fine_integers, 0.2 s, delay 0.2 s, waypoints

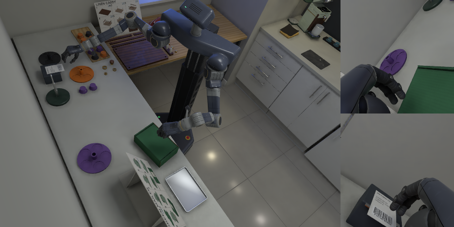R 468 -690 124, 48 -22 -85, 77 -36 53, 29, tips 15 25 124, 24 69 126, 6 69 125, -10 40 66, -21 39 59. L 510 197 179, 11 -13 -98, -63 76 -17, 21, tips 15 -29 125, 24 -65 125, 6 -65 125, -10 -40 66, -21 -39 59. Base. Camera 1182 508 1334, -56 -26 -79, -59 79 16
46798,-68998,12415,22282,14266,4082,2904,1513,2478,12442,2381,6882,12572,627,6881,12544,-961,4028,6619,-2114,3873,5936,51024,19684,17868,-10488,28887,-2527,2113,1502,-2863,12452,2387,-6475,12534,627,-6477,12505,-997,-3993,6579,-2128,-3923,5930,0,0,0

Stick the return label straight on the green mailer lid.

47609,-69312,11499,22270,14230,4040,2876,1515,2480,12487,2383,6876,12574,628,6830,12499,-966,4037,6606,-2159,3897,6017,51004,19705,17916,-10490,28894,-2543,2072,1486,-2865,12454,2354,-6481,12545,627,-6423,12535,-1002,-3995,6527,-2102,-3933,5929,24,-86,-1
